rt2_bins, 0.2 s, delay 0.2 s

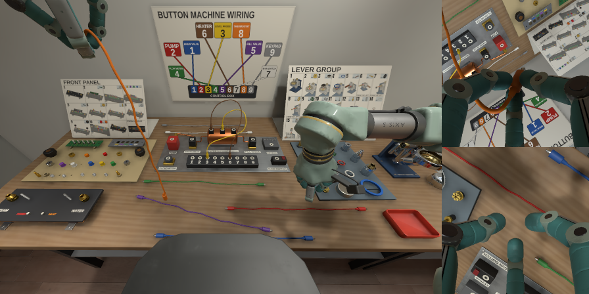R 358 -263 150, 0 -29 -96, 0 96 -29, 24, tips 0 -20 147, 17 10 147, -17 10 147. L 389 210 504, 42 29 -86, -11 96 26, 9, tips 0 14 144, 9 -7 145, -10 -7 145. Base. Head 0 42. Camera 108 -1 548, 74 0 -68, 0 -100 0

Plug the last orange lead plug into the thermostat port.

0 128 128 128 128 128 128 213 128 128 128 128 128 128 128 128 128 128 128 128 128 128 128 255 128 128 128 128 128 128 128 128 128 128 128 128 128 128
